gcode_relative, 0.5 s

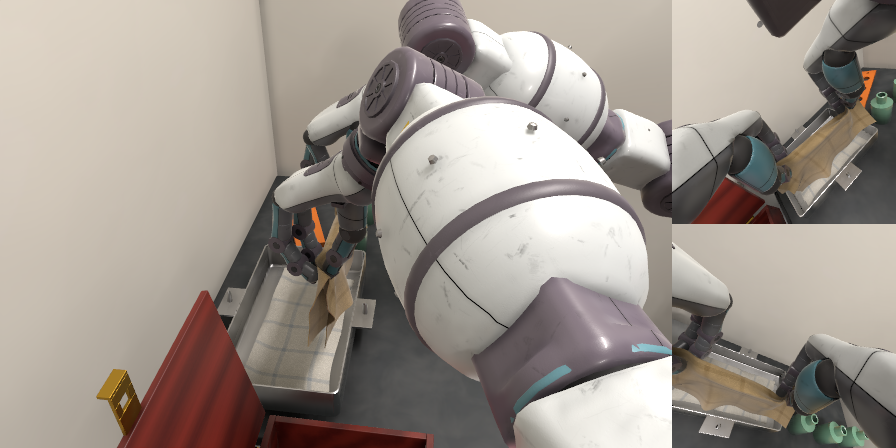R 799 -155 204, -2 1 -100, 100 -7 -2, 0, tips 7 59 149, 26 59 153, 5 80 153. L 773 3 206, -1 0 -100, -99 13 1, 0, tips 23 -54 151, 29 -71 155, 6 -69 152. Base. Camera 590 493 622, 27 -78 -57, -95 -30 -3

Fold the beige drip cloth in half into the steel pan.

T1 G91 G1 X7.6 Y4.2 Z-1.9
T2 G91 G1 X7.3 Y3.6 Z-1.1 A0.0 B0.0 C0.0 S0.5
